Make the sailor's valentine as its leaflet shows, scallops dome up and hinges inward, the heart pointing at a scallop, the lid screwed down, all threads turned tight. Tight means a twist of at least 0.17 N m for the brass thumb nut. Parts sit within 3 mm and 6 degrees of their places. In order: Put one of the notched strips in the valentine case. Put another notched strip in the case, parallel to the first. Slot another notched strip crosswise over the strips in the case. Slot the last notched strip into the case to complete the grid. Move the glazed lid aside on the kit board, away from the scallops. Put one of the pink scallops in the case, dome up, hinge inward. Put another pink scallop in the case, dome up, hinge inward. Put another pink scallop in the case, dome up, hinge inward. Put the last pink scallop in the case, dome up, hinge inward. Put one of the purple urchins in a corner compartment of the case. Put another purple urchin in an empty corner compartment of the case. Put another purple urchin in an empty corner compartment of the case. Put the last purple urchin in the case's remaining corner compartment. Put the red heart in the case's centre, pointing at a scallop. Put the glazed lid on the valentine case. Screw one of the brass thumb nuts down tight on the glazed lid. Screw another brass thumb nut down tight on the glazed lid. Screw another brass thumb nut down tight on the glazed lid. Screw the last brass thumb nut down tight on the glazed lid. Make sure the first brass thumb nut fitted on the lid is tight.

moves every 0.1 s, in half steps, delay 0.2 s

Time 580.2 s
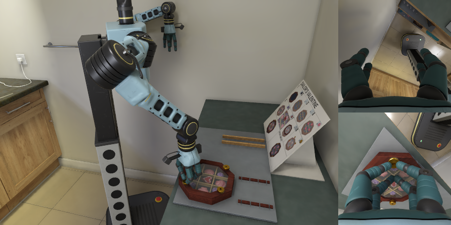C525 R513643417507600502454501589008t517487628i519511628m481504631r481494631e464532391 L496567619500600500526500403106t519561631i519439631m481439631r481561631e428535640

hold
R501514492502520498500t502520490i500471482m500465472r500536472
R503514488502544498500i500470481m500464471r500537471
R503514486502566498500t502521489i500469480m500463470r500538469
R502514484502572500500m500463469
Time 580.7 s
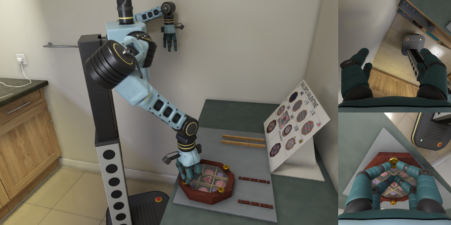C525 R513643417507600502457501590008t517487628i519511628m481504631r481495631e464532391 L496567619500600500526500403106t519561631i519439631m481439631r481561631e428535640

R503514486502556500500t502522488i500468478m500462467r500539467
Rt502523488i500467477m500461466r500540466
R501514492500514498500t502523487i500466476m500461465r500540465
Rt503524487i500465475m500460464r500541464
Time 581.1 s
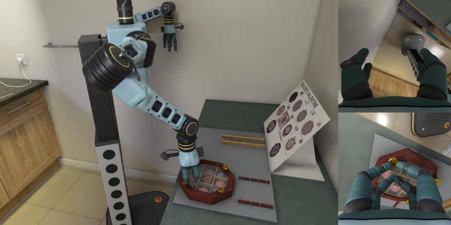C525 R513643416507600500491500600007t516487628i519511628m481504631r481495631e462534391 L496567619500600500526500403106t519561631i519439631m481439631r481561631e428535640

hold
hold
R499508494500496498500t502524486r500541463
R499502494500488498500t502519490i500472482m500468474r500533473
